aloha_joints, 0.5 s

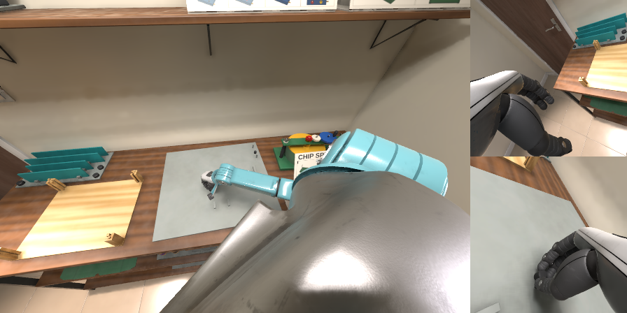R joints 3 29 -22 94 10 -51 30, 430 -281 34, 0 0 -100, 100 -4 0, 8, tips 15 35 124, 24 60 125, 6 56 125. L joints 48 71 -14 122 65 -102 45, 412 401 463, 0 0 -100, -97 -26 0, 60, tips 15 -9 125, 23 -84 126, 7 -85 126. Torso joints 497. Base. Head -49 48. Camera 74 -59 703, 45 -51 -74, -75 -66 0
[0.829, 1.237, -0.243, 2.121, 1.129, -1.780, 0.789, 0.63, 0.015, -0.009, 0.125, 0.023, -0.084, 0.126, 0.007, -0.085, 0.126, 0.051, 0.510, -0.376, 1.644, 0.179, -0.893, 0.522, 0.08, 0.015, 0.035, 0.124, 0.024, 0.060, 0.125, 0.006, 0.056, 0.125, 0.497, 0.000, 0.000, 0.000, -0.847, 0.831]

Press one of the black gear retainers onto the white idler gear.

[0.828, 1.238, -0.242, 2.121, 1.129, -1.779, 0.789, 0.63, 0.015, -0.009, 0.125, 0.023, -0.083, 0.125, 0.007, -0.085, 0.126, -0.034, 0.667, -0.186, 1.775, 0.298, -0.996, 0.587, 0.00, 0.016, 0.044, 0.121, 0.023, 0.055, 0.124, 0.006, 0.053, 0.123, 0.497, 0.000, 0.000, 0.000, -0.847, 0.831]
